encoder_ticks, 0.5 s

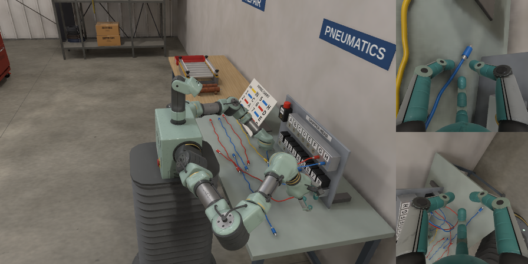R joints 145 85 -119 124 -124 95 10, 451 -432 328, 61 0 -79, -79 0 -61, 32, tips 0 -24 146, 21 12 147, -20 12 147. L joints 86 24 -125 71 -159 88 98, 673 349 26, 45 63 -64, 38 51 77, 31, tips 0 24 147, 21 -12 147, -21 -12 147. Torso joints 406. Base. Camera -152 -1137 1112, 20 83 -52, 98 -21 4
3698,3017,693,3458,636,3124,2167,32,0,-24,146,21,12,147,-20,12,147,3025,2322,625,2859,237,3054,3162,31,0,24,147,21,-12,147,-21,-12,147,406,0,0,2048

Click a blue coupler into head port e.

3698,3018,693,3458,636,3124,2166,31,0,-24,147,21,12,147,-20,12,147,3002,2347,653,2768,257,2968,3115,31,0,23,147,21,-12,147,-21,-12,147,406,0,0,2048
